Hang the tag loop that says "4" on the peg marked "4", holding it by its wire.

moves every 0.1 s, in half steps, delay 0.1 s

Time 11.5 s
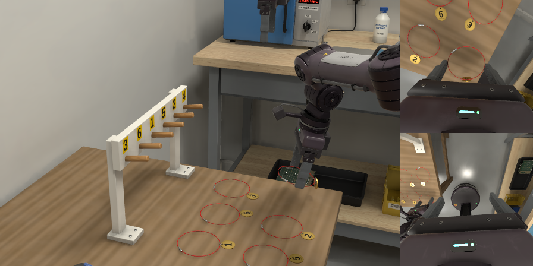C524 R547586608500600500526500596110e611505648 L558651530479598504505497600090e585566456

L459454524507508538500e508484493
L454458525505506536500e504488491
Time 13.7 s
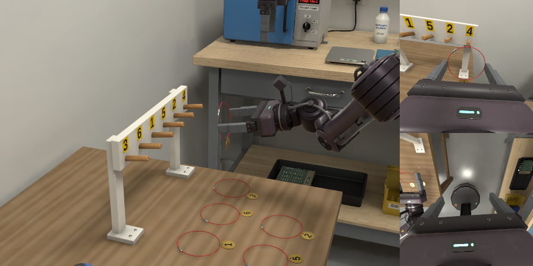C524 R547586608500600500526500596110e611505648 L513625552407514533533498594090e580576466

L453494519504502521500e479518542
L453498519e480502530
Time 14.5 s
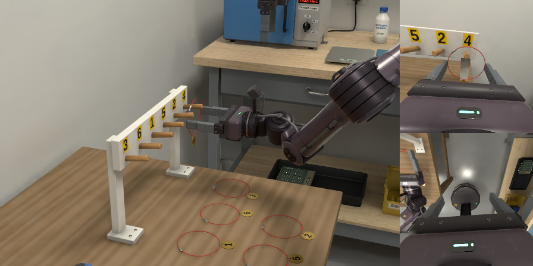C524 R547586608500600500526500596110e611505648 L497626558406501535535500594090e575580476

L502506501
hold
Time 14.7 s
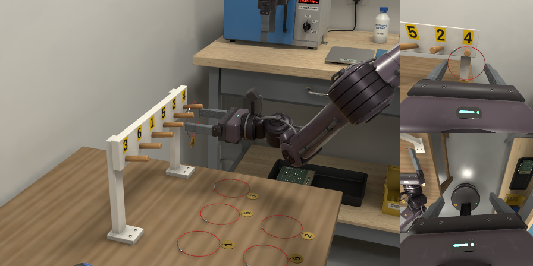C524 R547586608500600500526500596110e611505648 L497628559406502535535500594090e575581476

hold
hold
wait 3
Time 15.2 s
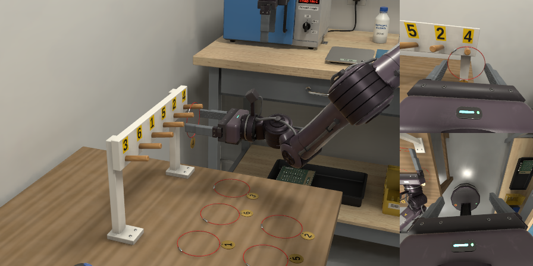C524 R547586608500600500527500596110e611505648 L496628559406502535535500594090e575581476

hold
L502498501500500500520
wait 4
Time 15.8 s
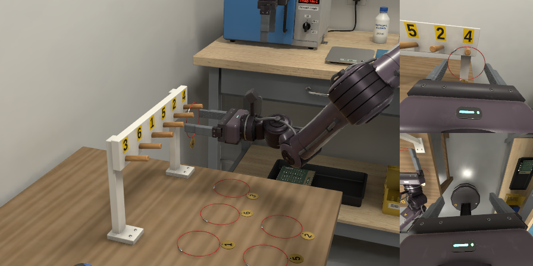C524 R547586608500600500526500596110e611505648 L496628559406502535535500594090e575581476

hold
hold
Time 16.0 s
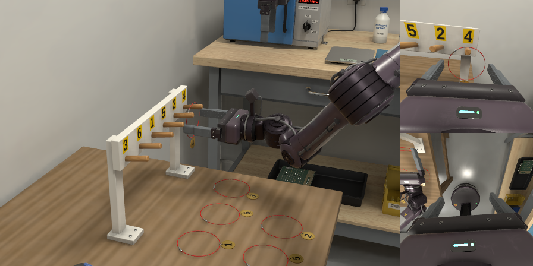C524 R547586608500600500526500596110e611505648 L496628559406502535535500594110e575581476

hold
hold
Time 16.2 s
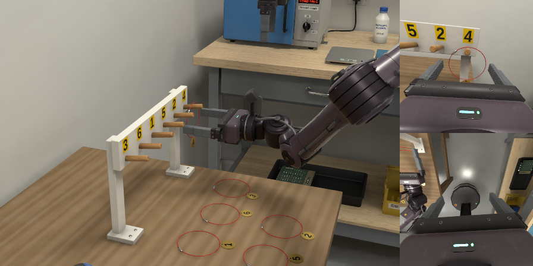C524 R547586608500600500526500596110e611505648 L496628559406502535535500594110e575581476

hold
L506496499
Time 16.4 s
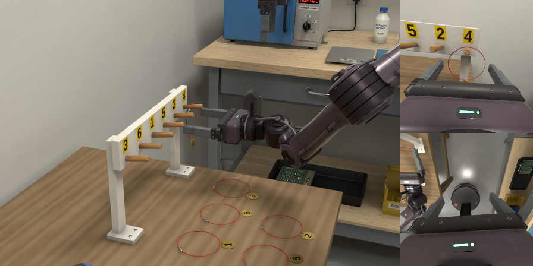C524 R547586608500600500526500596110e611505648 L496628559406502535535500594110e575581476

L510496497
L516498495
